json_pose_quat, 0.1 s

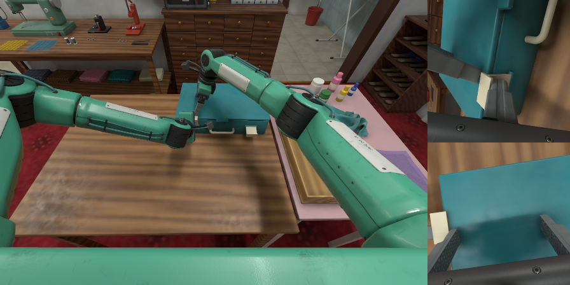R 755 73 115, 0 35 -94, 100 2 0, 109. L 660 84 92, 80 -14 -58, -59 0 -81, 0. Base. Head 0 52. Camera 123 0 636, 62 0 -78, 0 -100 0
{"right": {"position": [0.755, 0.073, 0.115], "rotation": [0.127, -0.690, -0.701, -0.126], "gripper": 0.109}, "left": {"position": [0.660, 0.084, 0.092], "rotation": [0.279, -0.605, 0.651, -0.363], "gripper": 0.000}, "base": [0.000, 0.000, 0.000], "head": [0.001, 0.901]}

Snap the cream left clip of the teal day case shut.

{"right": {"position": [0.753, 0.076, 0.092], "rotation": [0.126, -0.690, -0.702, -0.124], "gripper": 0.110}, "left": {"position": [0.672, 0.084, 0.090], "rotation": [0.281, -0.605, 0.649, -0.365]}}
